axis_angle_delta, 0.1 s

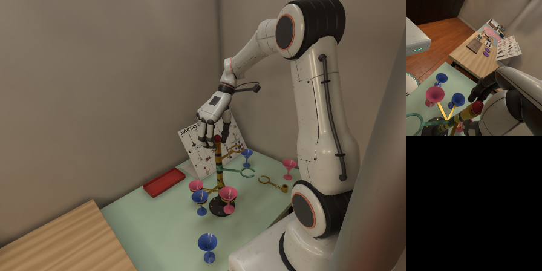R 517 -21 353, 0 0 -100, -18 98 0, 41, tips 21 36 176, 33 98 178, 9 99 178, -14 59 87, -31 57 79. Base. Camera -106 367 790, 78 -41 -48, -51 -86 -9

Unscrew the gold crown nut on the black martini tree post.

position: -0.1 0.1 0.0; rotation: 0.01 0.00 -1.00 18.8; gripper: 4.1; thumb: 0.0 0.0 0.0; index: 0.0 0.1 0.0; middle: 0.0 0.0 0.0; ring: 0.0 -0.3 0.5; little: 0.1 0.0 0.3
base: 0.0 0.0 0.0
